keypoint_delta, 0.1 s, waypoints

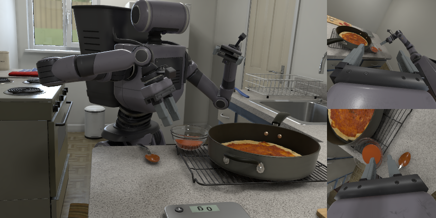R 36 249 945, 45 89 -9, -59 22 -77, 34. L 267 75 1355, -32 7 -95, -90 -34 28, 94. Camera 1280, 1 23 97, 100 -5 0

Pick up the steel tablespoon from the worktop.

R481493538476516458452506480 L500500500
